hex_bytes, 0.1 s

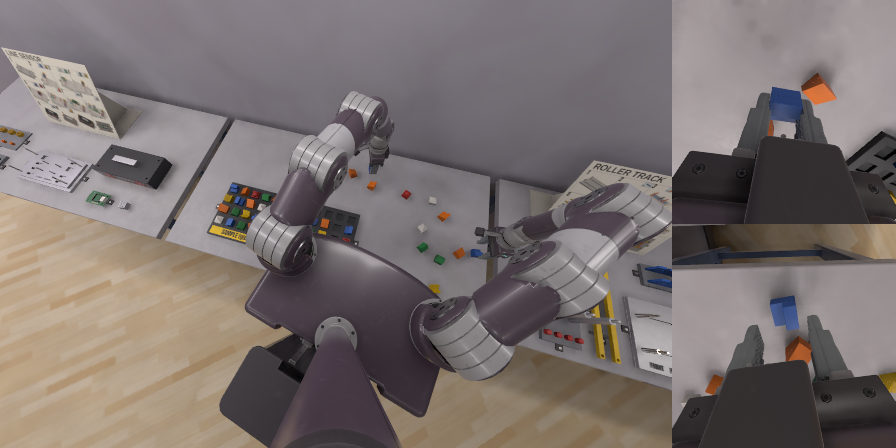R 549 820 213, 1 100 0, -12 1 -99, 48. L 155 800 564, 1 100 1, 3 1 -100, 29. Base. Camera 883, 0 93 36, 100 0 0

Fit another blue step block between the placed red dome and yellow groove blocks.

8008008008008008007C172685B7F97FE7FB70ED07800800800
